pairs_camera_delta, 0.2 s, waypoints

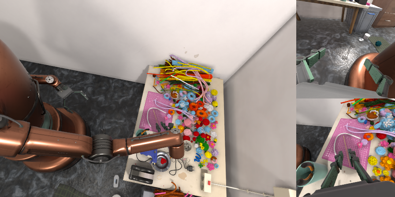R 78 176 989, -23 -28 93, 96 -24 17, 22. L -526 60 1167, 63 72 31, -64 70 -32, 138. Camera 1437, 6 -42 -91

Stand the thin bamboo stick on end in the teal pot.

R: position x=-5 y=+6 z=+36 rotation rx=-0.1 ry=+0.2 rz=+0.5 | L: position x=+0 y=+0 z=+0
